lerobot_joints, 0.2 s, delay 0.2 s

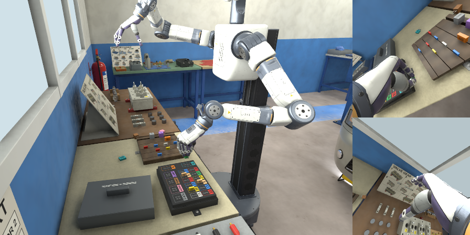R joints 100 24 -69 92 -115 99 -119, 595 -63 1262, 0 0 -100, 100 0 0, 96, tips 15 -12 123, 21 106 124, 4 106 125, -13 107 122, -28 104 102. L joints -26 42 10 125 28 -61 24, 393 370 852, 0 -1 -100, -100 -8 0, 0, tips 15 -38 123, 17 -56 124, 7 -45 63, -11 -43 56, -22 -42 51. Torso joints 763. Base. Camera 579 1133 1352, -17 -90 -39, -98 19 0
{"right_j1.pos": 99.6, "right_j2.pos": 24.4, "right_j3.pos": -69.3, "right_j4.pos": 92.4, "right_j5.pos": -114.7, "right_j6.pos": 98.8, "right_j7.pos": -118.5, "right_grip.pos": 100, "right_thumb_x.pos": 15.0, "right_thumb_y.pos": -12.0, "right_thumb_z.pos": 123.1, "right_index_x.pos": 21.1, "right_index_y.pos": 105.6, "right_index_z.pos": 124.2, "right_middle_x.pos": 4.0, "right_middle_y.pos": 106.3, "right_middle_z.pos": 125.3, "right_ring_x.pos": -12.5, "right_ring_y.pos": 106.7, "right_ring_z.pos": 121.6, "right_little_x.pos": -28.1, "right_little_y.pos": 104.4, "right_little_z.pos": 102.2, "left_j1.pos": -26.3, "left_j2.pos": 41.7, "left_j3.pos": 9.6, "left_j4.pos": 124.6, "left_j5.pos": 28.1, "left_j6.pos": -61.2, "left_j7.pos": 23.8, "left_grip.pos": 0, "left_thumb_x.pos": 15.3, "left_thumb_y.pos": -38.5, "left_thumb_z.pos": 123.0, "left_index_x.pos": 16.5, "left_index_y.pos": -56.3, "left_index_z.pos": 124.3, "left_middle_x.pos": 6.6, "left_middle_y.pos": -45.2, "left_middle_z.pos": 63.2, "left_ring_x.pos": -10.6, "left_ring_y.pos": -42.7, "left_ring_z.pos": 56.5, "left_little_x.pos": -21.9, "left_little_y.pos": -41.6, "left_little_z.pos": 51.3, "t1.pos": 762.6, "forward.pos": 0.0, "left.pos": 0.0, "turn_left.pos": 0.0}

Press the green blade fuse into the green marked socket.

{"right_j1.pos": 99.6, "right_j2.pos": 24.5, "right_j3.pos": -69.3, "right_j4.pos": 92.6, "right_j5.pos": -114.7, "right_j6.pos": 98.8, "right_j7.pos": -118.5, "right_grip.pos": 100, "right_thumb_x.pos": 14.9, "right_thumb_y.pos": -12.0, "right_thumb_z.pos": 123.1, "right_index_x.pos": 21.1, "right_index_y.pos": 105.6, "right_index_z.pos": 124.3, "right_middle_x.pos": 3.9, "right_middle_y.pos": 106.3, "right_middle_z.pos": 125.3, "right_ring_x.pos": -12.6, "right_ring_y.pos": 106.7, "right_ring_z.pos": 121.6, "right_little_x.pos": -28.1, "right_little_y.pos": 104.3, "right_little_z.pos": 102.2, "left_j1.pos": -4.6, "left_j2.pos": 32.5, "left_j3.pos": 3.0, "left_j4.pos": 116.0, "left_j5.pos": 9.3, "left_j6.pos": -81.4, "left_j7.pos": 42.2, "left_grip.pos": 0, "left_thumb_x.pos": 16.1, "left_thumb_y.pos": -44.4, "left_thumb_z.pos": 121.0, "left_index_x.pos": 17.3, "left_index_y.pos": -50.5, "left_index_z.pos": 122.3, "left_middle_x.pos": 6.6, "left_middle_y.pos": -45.2, "left_middle_z.pos": 63.0, "left_ring_x.pos": -10.8, "left_ring_y.pos": -42.9, "left_ring_z.pos": 56.2, "left_little_x.pos": -21.3, "left_little_y.pos": -41.2, "left_little_z.pos": 52.0, "t1.pos": 762.6, "forward.pos": 0.0, "left.pos": 0.2, "turn_left.pos": 0.0}
